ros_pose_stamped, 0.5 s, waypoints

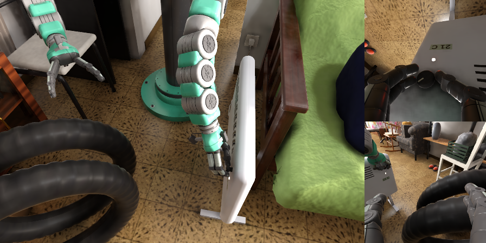R 714 -298 722, 79 48 -38, 55 -83 11, 126, tips 0 -75 146, 12 74 147, -12 74 147. L 901 165 532, 41 36 -84, -87 44 -24, 28, tips 0 24 146, 12 -19 146, -12 -23 146. Camera 1280 31 1220, -64 0 -77, 0 100 0
right_pose: {position: {x: 0.7140, y: -0.2979, z: 0.7217}, orientation: {x: -0.785, y: -0.269, z: -0.545, w: 0.119}}
right_gripper: {position: 0.1261}
right_thumb: {thumb_x: 0.0000, thumb_y: -0.0749, thumb_z: 0.1456}
right_index: {index_x: 0.0115, index_y: 0.0736, index_z: 0.1467}
right_middle: {middle_x: -0.0115, middle_y: 0.0736, middle_z: 0.1467}
left_pose: {position: {x: 0.9012, y: 0.1646, z: 0.5323}, orientation: {x: -0.527, y: 0.800, z: 0.040, w: 0.284}}
left_gripper: {position: 0.0277}
left_thumb: {thumb_x: 0.0000, thumb_y: 0.0242, thumb_z: 0.1459}
left_index: {index_x: 0.0115, index_y: -0.0185, index_z: 0.1457}
left_middle: {middle_x: -0.0115, middle_y: -0.0226, middle_z: 0.1465}

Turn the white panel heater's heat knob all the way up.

right_pose: {position: {x: 0.7141, y: -0.2976, z: 0.7217}, orientation: {x: -0.785, y: -0.269, z: -0.545, w: 0.119}}
left_pose: {position: {x: 0.9011, y: 0.1672, z: 0.5325}, orientation: {x: -0.540, y: 0.767, z: -0.018, w: 0.345}}
left_gripper: {position: 0.0407}
left_thumb: {thumb_x: 0.0000, thumb_y: 0.0296, thumb_z: 0.1459}
left_index: {index_x: 0.0115, index_y: -0.0274, index_z: 0.1467}
left_middle: {middle_x: -0.0115, middle_y: -0.0277, middle_z: 0.1465}
